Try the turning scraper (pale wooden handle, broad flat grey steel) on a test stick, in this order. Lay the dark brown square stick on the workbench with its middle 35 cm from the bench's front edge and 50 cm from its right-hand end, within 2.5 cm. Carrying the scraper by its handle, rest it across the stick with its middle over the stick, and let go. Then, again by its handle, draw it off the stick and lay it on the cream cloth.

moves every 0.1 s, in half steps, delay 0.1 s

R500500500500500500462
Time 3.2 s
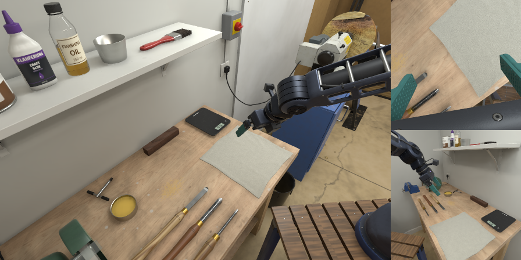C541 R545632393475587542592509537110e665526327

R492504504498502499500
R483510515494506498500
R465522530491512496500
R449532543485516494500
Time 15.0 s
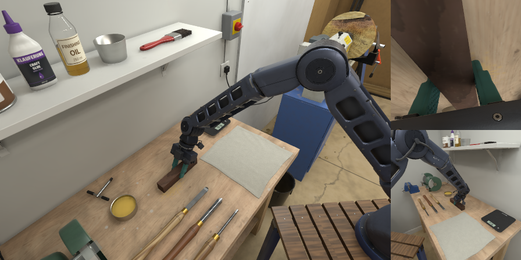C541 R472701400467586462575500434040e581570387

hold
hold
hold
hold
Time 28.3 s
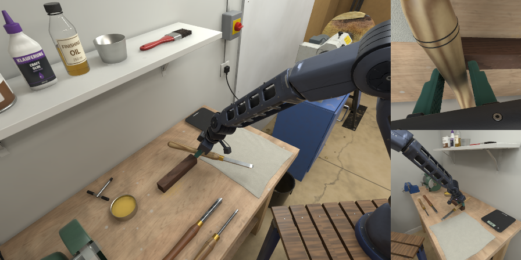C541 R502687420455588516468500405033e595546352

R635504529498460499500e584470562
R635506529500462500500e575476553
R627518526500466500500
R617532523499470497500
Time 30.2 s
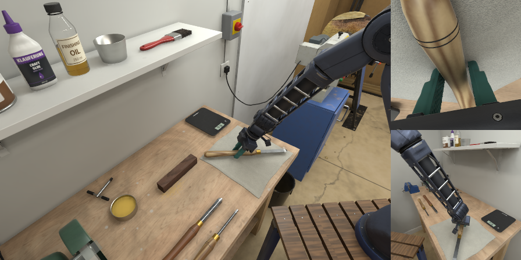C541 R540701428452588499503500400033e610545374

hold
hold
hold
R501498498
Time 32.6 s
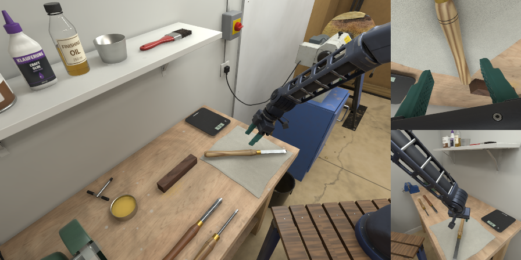C541 R554677429452588498503500400062e629533358

hold
hold
hold
hold
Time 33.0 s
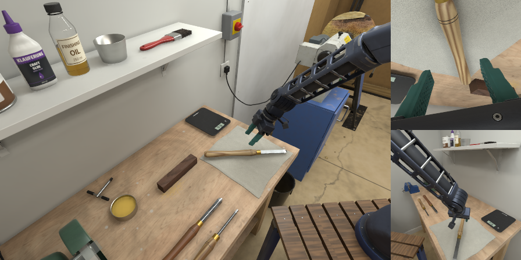C541 R554677429452588498503500400062e629533358

done
